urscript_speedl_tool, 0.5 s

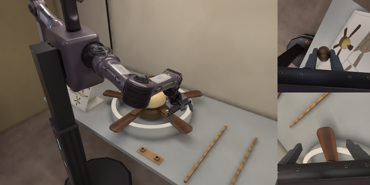R 200 721 911, 33 93 18, -86 38 -34, 110. L -668 803 1413, -3 100 -10, 29 10 95, 29. Base. Camera 944, -2 53 85, 100 4 0

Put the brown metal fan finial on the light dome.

speedl(in_tool([0.000, 0.000, 0.001, 0.00, 0.00, 0.00]), a=5) # right
rq_move(0) # right
speedl(in_tool([-0.237, -0.041, -0.089, 0.35, 0.03, -0.89]), a=5) # left
rq_move(255) # left
set_base([0.000, 0.000, 0.000])
